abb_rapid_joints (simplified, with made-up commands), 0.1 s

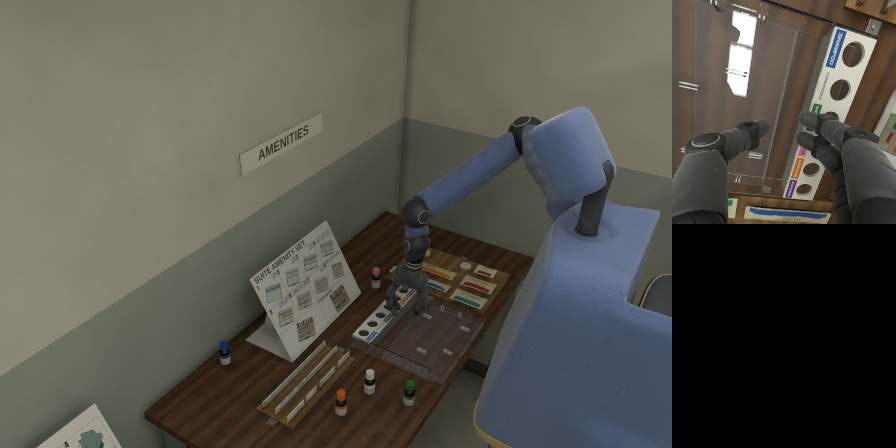R joints 95 60 -121 123 -63 -15 140, 581 -355 91, 7 2 -100, 98 16 7, 35, tips 0 -30 176, 15 28 178, -15 28 178. Torso joints 870. Base. Camera -95 1083 1365, 47 -72 -52, -84 -55 0
MoveAbsJ [95.4,60.1,-121.2,123.3,-62.9,-14.8,140.0], v10, fine, tool0;
g_MoveTo 35.2;
Set_thumb [0.0,-29.6,176.3];
Set_index [15.2,28.4,178.2];
Set_middle [-15.2,27.8,178.2];
Set_torso [869.8];
Set_base [0.0,0.0,0.0];

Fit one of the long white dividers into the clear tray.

MoveAbsJ [95.2,58.2,-121.2,122.3,-62.0,-13.9,131.7], v150, fine, tool0;
g_MoveTo 35.4;
Set_thumb [0.0,-29.7,176.2];
Set_index [15.2,28.4,177.9];
Set_middle [-15.2,28.5,177.9];
Set_torso [872.0];
